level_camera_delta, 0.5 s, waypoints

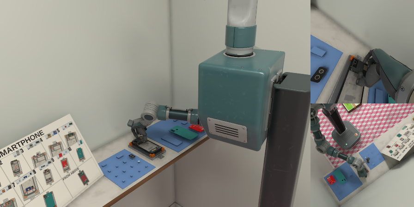R -113 751 1215, 6 100 3, -62 2 79, 21, tips 17 22 107, 17 71 108, 6 45 64, -10 42 57, -22 41 52. Base. Camera 1630, -2 41 91, 100 5 0

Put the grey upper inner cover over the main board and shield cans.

R500504500500500500485t500504499i501495499m500500500r500500500l501499501 B500500500
